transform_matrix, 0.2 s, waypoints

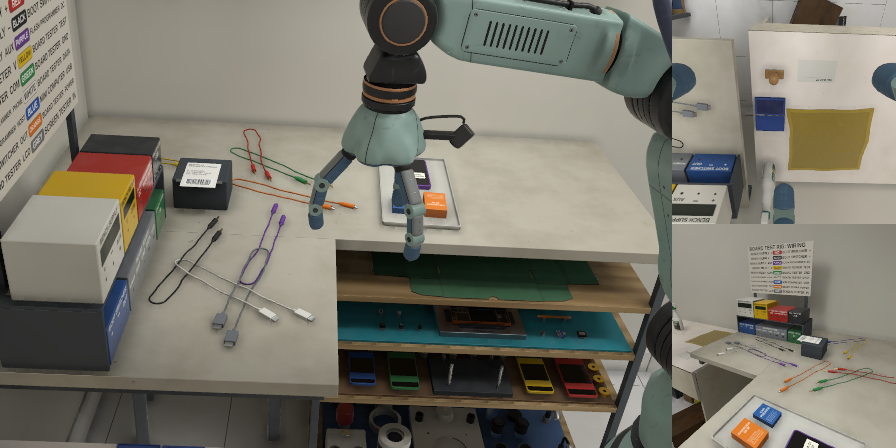R 375 221 1234, 0 0 -100, 0 100 0, 125, tips 0 -71 147, 61 35 147, -61 35 147. Base. Camera 84 948 1683, 37 -78 -51, -89 -46 6
matrix: -1.000 0.000 0.001 0.375 0.000 1.000 0.000 0.221 -0.001 0.000 -1.000 1.234; gripper: 0.125; thumb: 0.000 -0.071 0.147; index: 0.061 0.035 0.147; middle: -0.061 0.035 0.147
base: 0.000 0.000 0.000

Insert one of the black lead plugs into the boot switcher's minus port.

gripper: 0.110; thumb: 0.000 -0.064 0.146; index: 0.052 0.030 0.147; middle: -0.052 0.030 0.147
